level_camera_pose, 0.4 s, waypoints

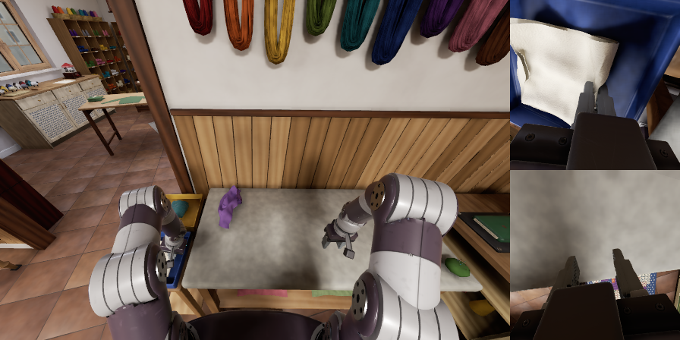R 315 662 346, -1 100 8, 100 1 0, 50. L -375 801 363, -34 94 1, 94 34 0, 8. Base. Camera 1629, 0 63 78, 100 -1 0
R579666336499600508600501500050 L406700341466594501594534500008 B500500500

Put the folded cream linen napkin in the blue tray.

L409700341469595501595531500006
